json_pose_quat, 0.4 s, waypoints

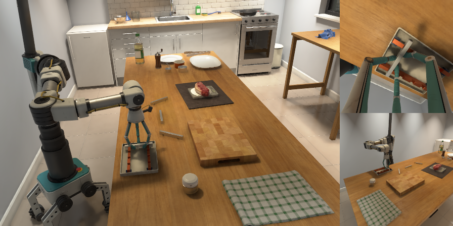R 204 -643 29, 1 2 -100, -58 -81 -2, 27, tips 0 -7 199, 22 15 199, -22 14 200. Base. Camera -413 -1569 783, 59 66 -47, 73 -68 -4
{"arm": {"position": [0.204, -0.643, 0.029], "rotation": [0.012, -0.952, 0.305, -0.001], "gripper": 0.027, "thumb": [0.000, -0.007, 0.199], "index": [0.022, 0.015, 0.199], "middle": [-0.022, 0.014, 0.200]}, "base": [0.000, 0.000, 0.000]}

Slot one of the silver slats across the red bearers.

{"arm": {"position": [0.204, -0.643, 0.030], "gripper": 0.035, "thumb": [0.000, -0.014, 0.196], "index": [0.030, 0.013, 0.198], "middle": [-0.028, 0.015, 0.198]}}
